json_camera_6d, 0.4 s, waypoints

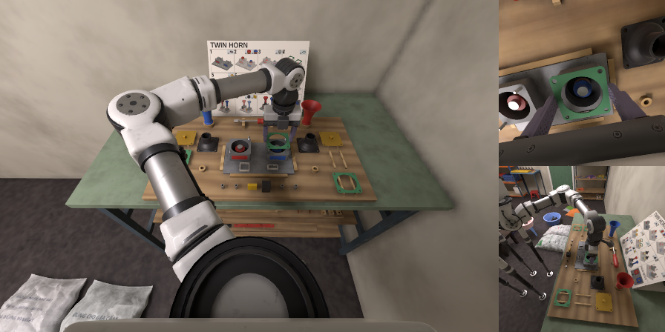R 101 -98 662, 0 61 79, 100 0 -1, 80. Base. Head 0 52. Camera 1423, 0 -61 -79
{"arm": {"position": [0.101, -0.098, 0.662], "rotation": [0.006, -0.789, 0.614, 1.000, 0.002, -0.007], "gripper": 0.080}, "base": [0.000, 0.000, 0.000], "head": [0.001, 0.914]}

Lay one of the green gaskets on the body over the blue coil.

{"arm": {"position": [0.101, -0.082, 0.673], "rotation": [-0.005, -0.789, 0.615, 1.000, -0.006, 0.000], "gripper": 0.076}, "base": [0.001, 0.000, 0.000], "head": [0.000, 0.914]}
